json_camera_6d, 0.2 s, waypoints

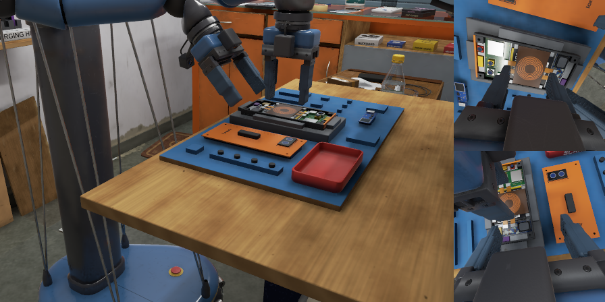R 38 -114 813, 57 82 -2, -51 33 -80, 94. L 115 -109 816, -3 92 38, -88 -20 42, 58. Base. Camera 296, 2 -91 -40
{"right": {"position": [0.038, -0.114, 0.813], "rotation": [0.646, -0.465, -0.605, -0.505, 0.333, -0.796], "gripper": 0.094}, "left": {"position": [0.115, -0.109, 0.816], "rotation": [-0.470, 0.324, -0.821, -0.882, -0.203, 0.425], "gripper": 0.058}, "base": [0.000, 0.000, 0.000]}

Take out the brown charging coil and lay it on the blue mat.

{"right": {"position": [0.055, -0.111, 0.845], "rotation": [0.552, -0.585, -0.594, -0.498, 0.341, -0.798], "gripper": 0.094}, "left": {"position": [0.113, -0.108, 0.814], "rotation": [-0.504, 0.336, -0.796, -0.864, -0.222, 0.453], "gripper": 0.058}, "base": [0.000, 0.000, -0.001]}
